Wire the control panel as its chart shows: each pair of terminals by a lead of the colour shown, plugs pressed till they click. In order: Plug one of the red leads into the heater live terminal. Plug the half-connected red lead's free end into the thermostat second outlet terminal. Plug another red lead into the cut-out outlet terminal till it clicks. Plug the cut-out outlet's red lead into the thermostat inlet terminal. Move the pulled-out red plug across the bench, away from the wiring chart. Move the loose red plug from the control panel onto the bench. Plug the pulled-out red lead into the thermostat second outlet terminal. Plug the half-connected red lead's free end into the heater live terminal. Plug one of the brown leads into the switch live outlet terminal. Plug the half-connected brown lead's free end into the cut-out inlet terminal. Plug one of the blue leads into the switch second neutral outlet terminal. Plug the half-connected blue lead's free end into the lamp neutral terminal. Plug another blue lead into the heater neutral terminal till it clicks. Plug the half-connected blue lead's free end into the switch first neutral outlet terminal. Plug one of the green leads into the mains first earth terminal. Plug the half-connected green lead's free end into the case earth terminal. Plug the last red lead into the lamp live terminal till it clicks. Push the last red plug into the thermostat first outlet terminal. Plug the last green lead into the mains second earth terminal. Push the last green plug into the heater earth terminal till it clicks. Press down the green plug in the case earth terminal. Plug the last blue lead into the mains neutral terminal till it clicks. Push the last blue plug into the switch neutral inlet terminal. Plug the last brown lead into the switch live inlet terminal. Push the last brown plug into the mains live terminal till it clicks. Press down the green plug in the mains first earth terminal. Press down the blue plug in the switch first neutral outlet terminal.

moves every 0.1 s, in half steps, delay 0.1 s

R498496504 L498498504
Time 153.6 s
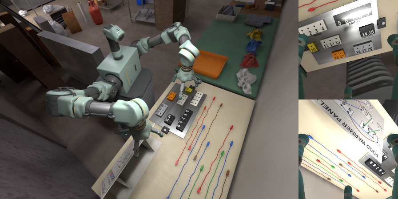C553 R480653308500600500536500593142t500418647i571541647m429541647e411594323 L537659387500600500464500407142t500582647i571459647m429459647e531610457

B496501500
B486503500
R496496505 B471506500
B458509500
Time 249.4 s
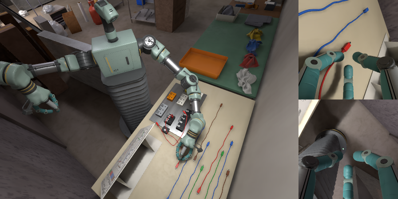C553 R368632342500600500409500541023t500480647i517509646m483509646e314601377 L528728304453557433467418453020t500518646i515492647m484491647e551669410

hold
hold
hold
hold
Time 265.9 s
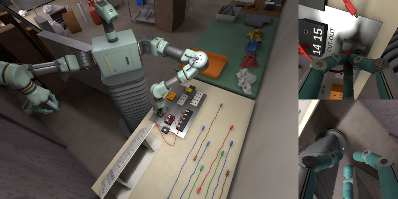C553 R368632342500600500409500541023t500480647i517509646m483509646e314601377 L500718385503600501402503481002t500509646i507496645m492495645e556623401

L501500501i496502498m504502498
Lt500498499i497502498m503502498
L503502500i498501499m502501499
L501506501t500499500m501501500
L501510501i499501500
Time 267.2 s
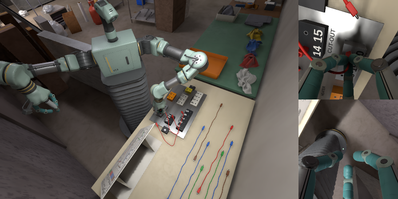C553 R368632342500600500409500541023t500480647i517509646m483509646e314601377 L500719384504600500402504481003t500510646i506496644m490494646e556624401

L501498504
L501496504t500498499i500501501m502501499
Li499501500m503502498
Li500501500
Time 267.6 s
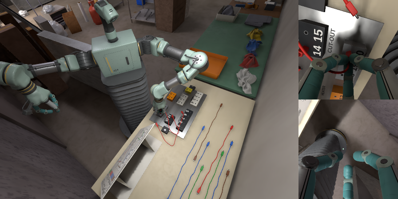C553 R368632342500600500409500541023t500480647i517509646m483509646e314601377 L500719384503600501402503481004t500511646i507496645m490494647e556624401

Lm502501499
Lt500499500i500500501m501500500
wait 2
Lt500502500i503499501m499500500
Lt500506500i507496501m496498500
Lt500509500i509495501m493496500
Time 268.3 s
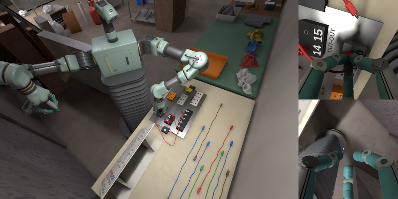C553 R368632342500600500409500541023t500480647i517509646m483509646e314601377 L500719384503600501402503481005t500511647i508496646m490494647e556624401

L500498503i508495500
Li505497500
hold
hold
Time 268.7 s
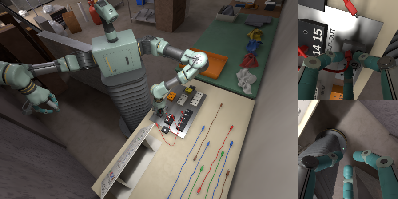C553 R368632342500600500409500541023t500480647i517509646m483509646e314601377 L500719384503600501402503481023t500519647i517490646m483490647e556624401

L501496501
L501480501
L500460503
L500432503
L498408504
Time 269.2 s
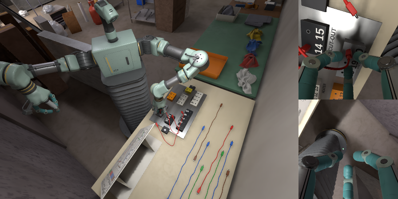C553 R368632342500600500409500541023t500480647i517509646m483509646e314601377 L500716384503600501402503481023t500519647i517490647m483490647e556622401

L500384503
L500366503
L500362503e504400540
L501364504
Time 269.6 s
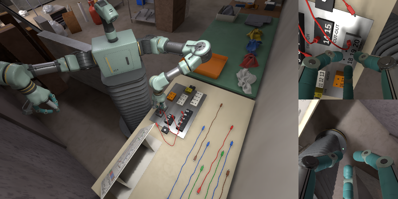C553 R368632342500600500409500541023t500480647i517509646m483509646e314601377 L500698384503600500402503481023t500519647i517490647m483490647e558611405

L503378503
L503396503
L501420501
L501440501
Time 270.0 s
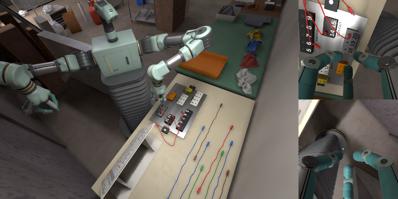C553 R368632342500600500409500541023t500480647i517509646m483509646e314601377 L500679384503600500402503481023t500519647i517490647m483490647e558597412

L500464503
hold
hold
hold
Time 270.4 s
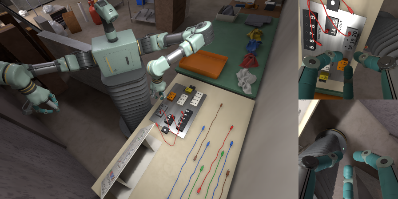C553 R368632342500600500409500541023t500480647i517509646m483509646e314601377 L500674384503600501402503481023t500519647i517490647m483490647e558593415

hold
B497503500
B490512500
B480525500
B471536500
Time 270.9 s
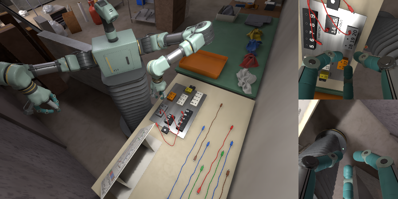C553 R370633345501600501409500541023t500480647i517509646m483509646e317601382 L502674388504600502402504481023t500519647i517490647m483490647e561593420

B465542500
B464543500
B467540500
B475531499
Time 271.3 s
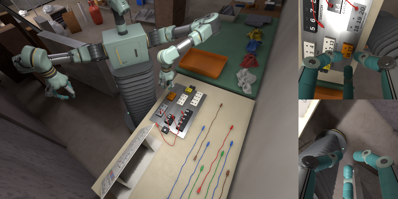C553 R385631368500600499409500541023t500480647i517509646m483509646e330601400 L517673410503600500402503481023t500519647i517490647m483490647e574593438

B485518499
hold
L489498488
hold
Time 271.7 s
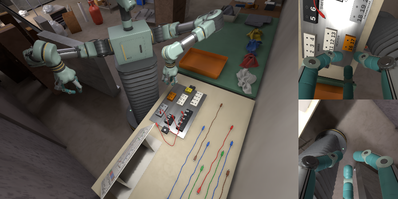C553 R388632371500600500409500541023t500480647i517509646m483509646e333601406 L520674413503600501402503481023t500519647i517490647m483490647e576593442

hold
hold
hold
hold
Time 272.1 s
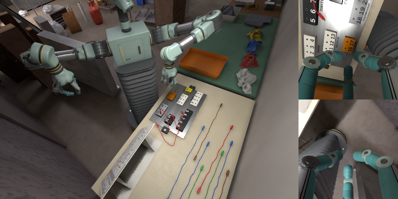C553 R387632370500600500409500541023t500480647i517509646m483509646e333601405 L520674413503600501402503481023t500519647i517490647m483490647e577593443

hold
hold
hold
hold
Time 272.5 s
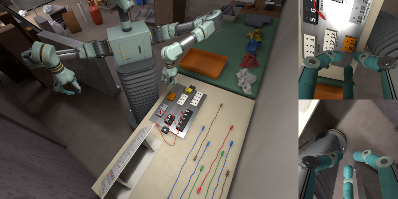C553 R387632370500600500409500541023t500480647i517509646m483509646e333601405 L519674412503600501402503481023t500519647i517490647m483490647e577593443

hold
hold
hold
R501506501e504508496 L501506501e500510497
